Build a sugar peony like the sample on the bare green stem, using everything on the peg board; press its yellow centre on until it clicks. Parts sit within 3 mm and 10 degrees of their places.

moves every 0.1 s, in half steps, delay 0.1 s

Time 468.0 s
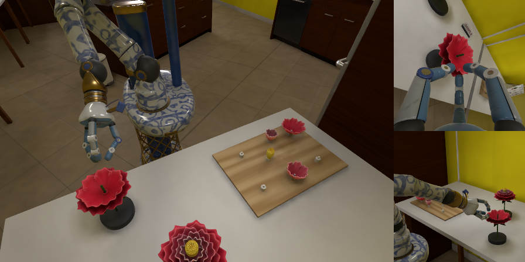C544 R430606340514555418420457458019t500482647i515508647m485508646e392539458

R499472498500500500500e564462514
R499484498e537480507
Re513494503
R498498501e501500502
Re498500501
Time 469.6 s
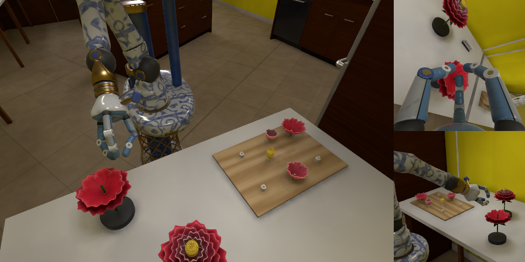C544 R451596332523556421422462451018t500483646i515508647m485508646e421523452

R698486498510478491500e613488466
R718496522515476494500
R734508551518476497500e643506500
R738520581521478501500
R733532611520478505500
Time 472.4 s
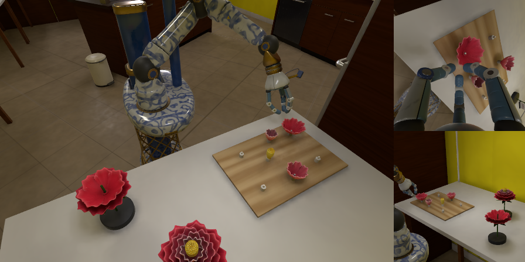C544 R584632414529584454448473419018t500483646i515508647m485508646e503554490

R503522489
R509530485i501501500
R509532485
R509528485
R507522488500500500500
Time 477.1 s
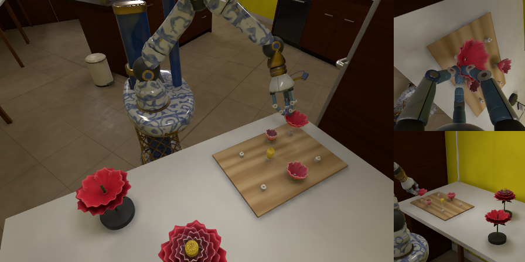C544 R586631409528584454447473419000t500493646i507505647m494504646e500541464

Re492490446
R500500500500498500500e492494446
R500496500e493494448
R495486497500500500500t501510495i486487490m511496494e491490465
R488474493500502500500e483486484
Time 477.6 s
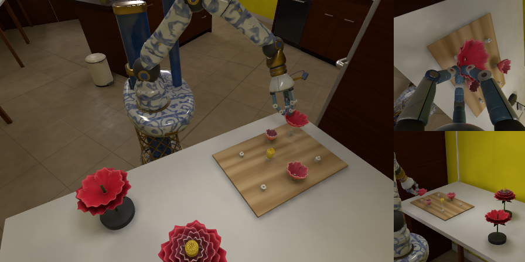C544 R586631409528584454448473419000t500493646i507505647m494504646e498538451

R469464485500504500500e469478493
R450458474499506498500e453470496
R430456462498508499500e439462497
R416458456497510497500
R409462453497510497500t501511494
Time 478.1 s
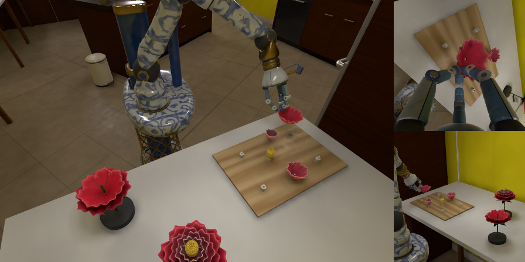C544 R574621403527583451443473422000t500493646i507504647m494504646e488531448

R407466452497510495500
R409470451497512495500
R406472450497512495500
R406474450497512495500
R407476452497514495500
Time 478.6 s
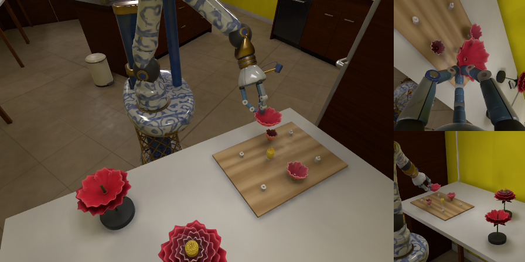C544 R549612390527579446435474429000t500493646i507504647m494504646e467523448

R407476452497514495500
R409478451497514495500
R406478450497516497500
R406480450499518498500t501511494i485487489m510497494
R406480450500518500500
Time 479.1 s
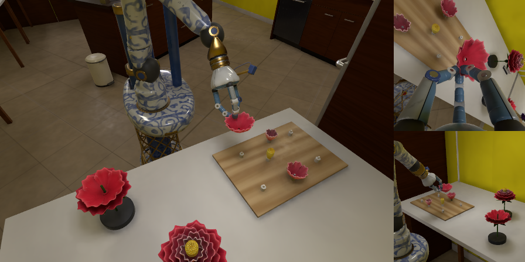C544 R524606377524576440425476439000t500493646i507504647m494504646e448520450

R408482449500518500500
R409482451500520500500
R406482450501520502500
R406484450503520505500
R408486449503522505500
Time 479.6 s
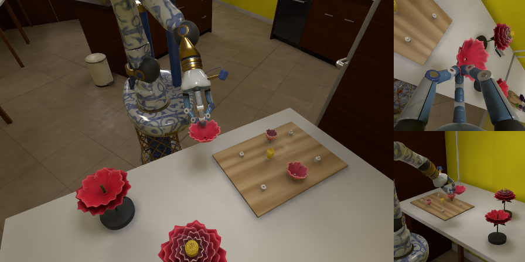C544 R499601363514577438416476452000t500493646i507504647m494504645e436520453

R410486449502522506500
R408486449502522508500
R408488449502520508500t501511494m509497495
R406490448502520508500t501511494e504500491
R406492448502520508500t501511494e509498485
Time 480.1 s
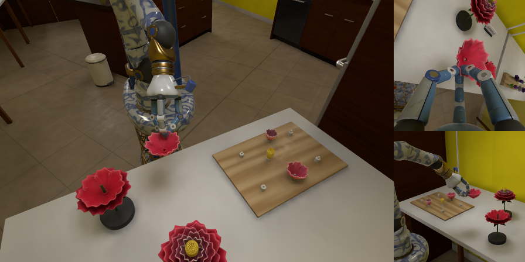C544 R473598350498579439409473468000t500493646i507504647m494504645e434520454

R408494449502518506500t501511494
R408498449502516506500t501511494
R408502447499516504500t501511494
R418508453499512504500t501511494
R432512462499508502500t501511494m509497496
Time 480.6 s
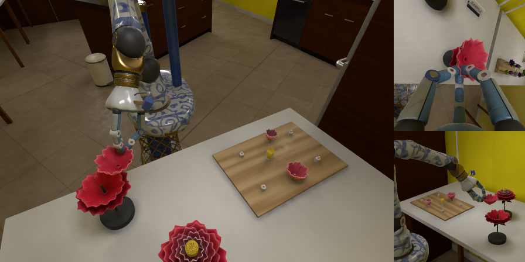C544 R448597337486580442407470481000t500493646i507504647m494504645e439520449

R450516474499506502500t501511494
R466522482t501511494
R485522491t501511494
R495520497t502511494
R498514501t502511494
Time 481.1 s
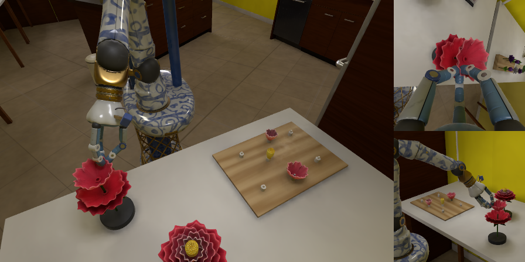C544 R438603332483580442406468484000t500493646i507504647m494504646e447520443

R499508498t502511494
R502504499t502511494
R502502499t502511494m508498495
Rt502511494
Rt502511494
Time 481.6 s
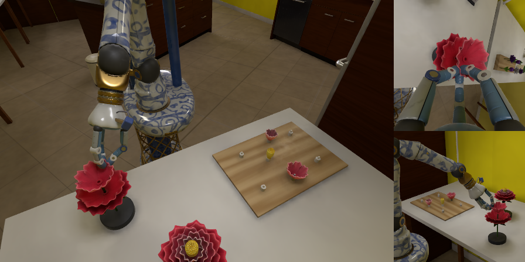C544 R438604332483579442406468484000t500493646i507504647m494504646e448520442

Rt502511494
Rt502511494
Rt502511494
R499504502498500499500t502511494
R497508503495500495500t502511494
R497510503t502511494
R499510502498500499500t502511494m508498496
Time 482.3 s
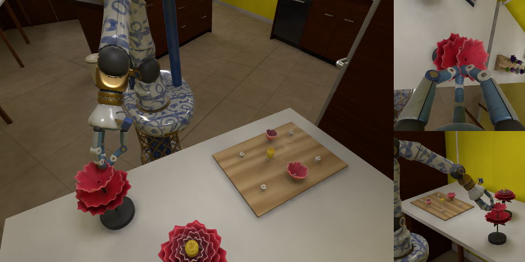C544 R438606332484578440406470485000t500493646i507504647m493504645e447520443

R501510502t502511494
R500508500t502511494
R500508500t502511494i485487488
R500510500t502511494
R500510500t502511494
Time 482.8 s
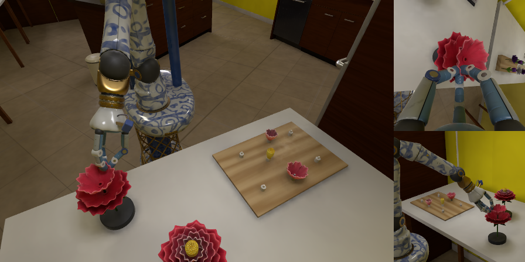C544 R438608332484578440406470485000t500493646i507504647m493504646e448520442

R500510500t502511494
R500510500t502511494
R500510500t502511494
R500508500t502511494
R500508500t502511494
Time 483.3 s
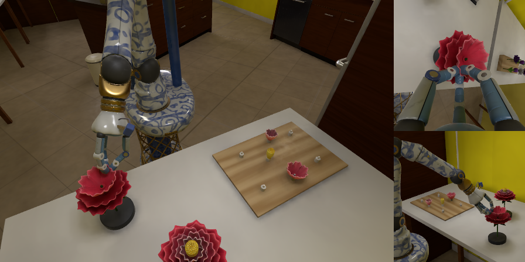C544 R438611332484578440406470485000t500493646i507504647m493504646e450520440

R500510500t502511494
R500510500t502511494
R500506500t502511494
R500502500t502511494
Rt502511494
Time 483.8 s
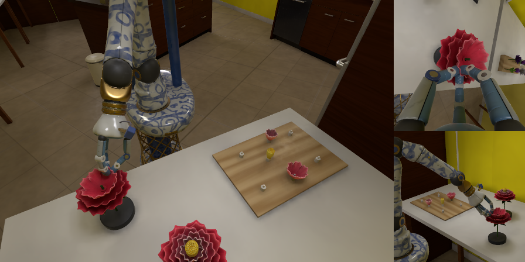C544 R438613332484578440406470485000t500493646i507504647m493504646e451521439

Rt502511494i485486488
Rt502511494
Rt501506497i491492494m504499498
R500500500t500501500i499499500m501500500
Rt500499500i501500500m499500500
Rt500498500i501500500m499501500
Ri501500499m498501500
Rt500497500i502501499m497502500
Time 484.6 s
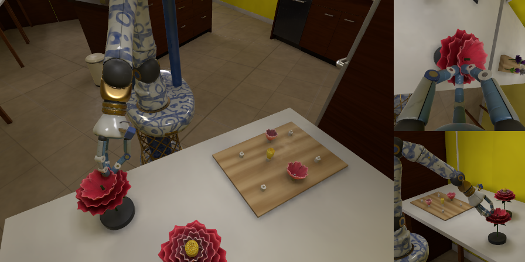C544 R438613332484578440406470485003t500491647i509506648m492504646e452521439

Rt500493500i506503499m494504500
Rm494504501
Ri504502500m495503501
Ri501501500
hold
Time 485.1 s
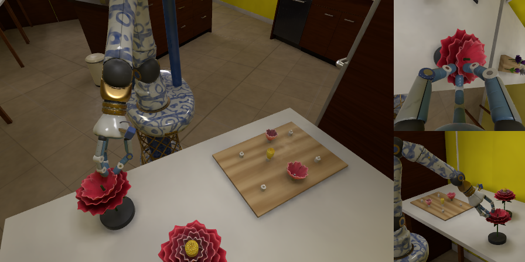C544 R438613332484578440406470485017t500484647i515508647m486508646e452521439

hold
hold
R503486510
R507472519
R520460530502496499500
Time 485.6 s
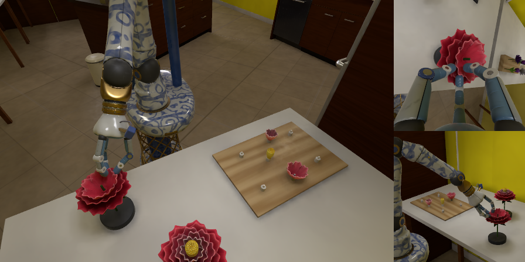C544 R438612333484578440406470486018t500484647i515509647m485509647e450521440

R540456533502492499500t500497500i502501500m498501500
R567464536499488498500m499501500
R592478536499484498500t500498500e457502526
R606490532498480499500e476502510
R608498528497476497500
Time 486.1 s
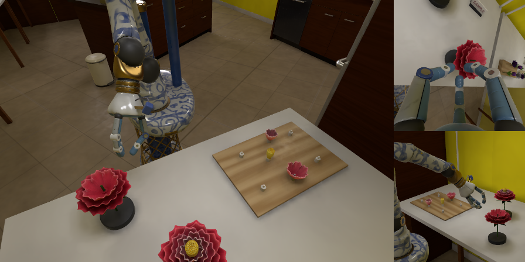C544 R452603341490578438407471478022t500481647i516509647m484510647e436520450

R608504526497474495500
R610508525497472495500
R610510525497472497500
R609512523499472496500
R609514521499472498500
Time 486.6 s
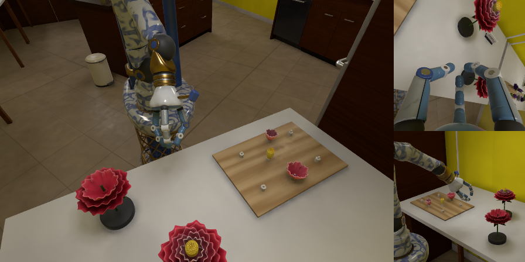C544 R482604348507576435414472458022t500481647i517510647m484510647e438520450

R608516519501472502500
R608516519503472503500
R610518517505472505500
R610518517508474506500
R609520515510476508500
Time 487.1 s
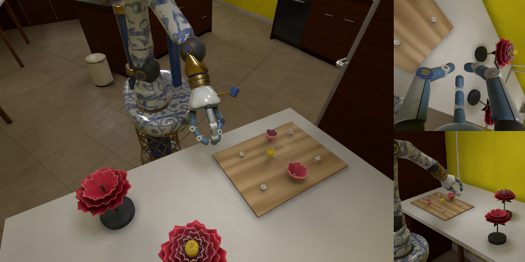C544 R511608353520578440427471438022t500481647i517510647m484510647e453520446

R607522514513478509500
R609524513515478509500
R610528511515480509500
R608530511515480509500
R603534508512482507500
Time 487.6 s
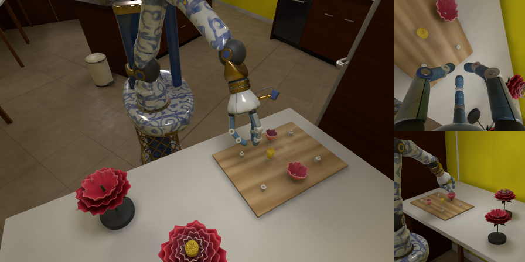C544 R540615357524586454444474422022t500481647i517510647m484510647e474526438

R603538506509484504500
R592540503507486502500
R570540500504488501500
R547534496
R527530493501498498500
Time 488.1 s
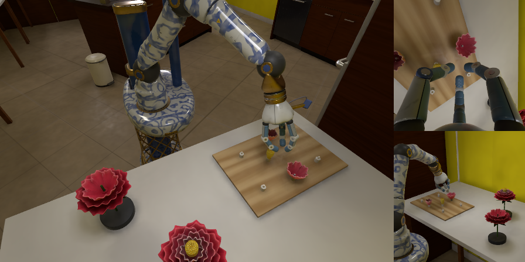C544 R565625359524590465456478413022t500481647i517510647m484510647e491537429

R513522495
R505514495
R501508496
hold
hold
